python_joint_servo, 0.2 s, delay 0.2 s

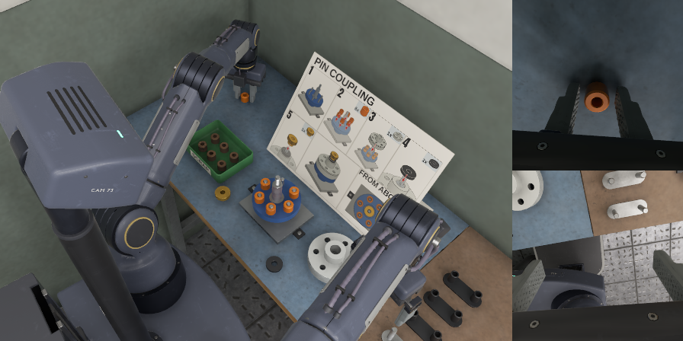R joints -10 -2 5 98 -19 89 17, 351 -229 277, 0 0 -100, 0 -100 0, 110. L joints 12 55 -39 51 15 70 -3, 563 503 18, 0 0 -100, 58 -82 0, 35. Torso joints 487. Base. Camera -32 -420 1133, 34 49 -80, 82 -57 0
right.servo_j([-0.177, -0.029, 0.091, 1.712, -0.334, 1.557, 0.289])
right.gripper.move(0.110)
left.servo_j([0.216, 0.956, -0.678, 0.887, 0.268, 1.216, -0.048])
left.gripper.move(0.035)
torso.move(0.487)
base.move(0.000, 0.000, 0.000)

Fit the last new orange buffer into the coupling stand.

left.servo_j([0.216, 0.955, -0.678, 0.889, 0.267, 1.215, -0.049])
left.gripper.move(0.010)
